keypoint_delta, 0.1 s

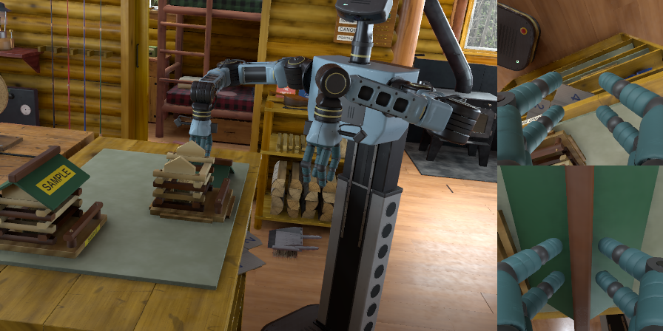R -118 545 1572, 1 100 0, 18 0 98, 31, tips 19 -24 131, 19 24 131, -19 23 131, -19 -24 131. L 193 393 1066, 0 100 0, -48 0 -87, 32, tips 19 24 131, 19 -24 131, -19 -24 131, -19 24 131. Base. Camera 629, 3 34 94, 100 -8 0

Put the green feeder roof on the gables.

R500501500503499520496499480t500511500i500489500m500489500r500512500 L500500500502500504498500496t500500500i500500499m500500500r500499499 B500500500
